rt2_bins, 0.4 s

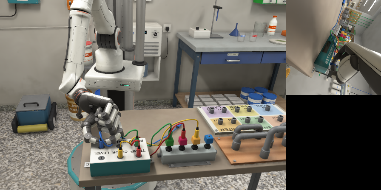R 740 119 73, 95 11 -30, -10 99 5, 0, tips 23 54 154, 26 80 156, 9 64 89, -15 61 79, -31 60 72. Base. Camera 1348 288 547, -90 -7 -43, -9 100 3

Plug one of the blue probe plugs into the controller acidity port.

0 128 128 133 124 127 128 255 128 128 128 128 128 128 128 128 128 128 128 128 128 128 128 128 128 128
